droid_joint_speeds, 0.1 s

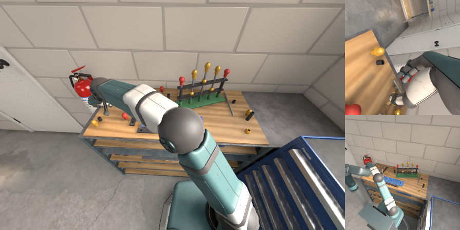R joints -65 35 69 31 -44, 380 646 151, 49 6 -87, -14 99 -1, 36, tips 15 21 124, 24 72 126, 6 72 125. Torso joints 476. Base. Head 13 49. Camera 16 190 595, 64 14 -75, 22 -98 0

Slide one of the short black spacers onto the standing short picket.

[-0.14, 0.61, -0.68, 0.03, -0.01, 0.62, 0.000, 0.000, 0.000, 0.000, 0.000, 0.000, 0.000, 0.000, 0.000, 0.000, 0.000, 0.000, 0.00, 0.00, 0.00]
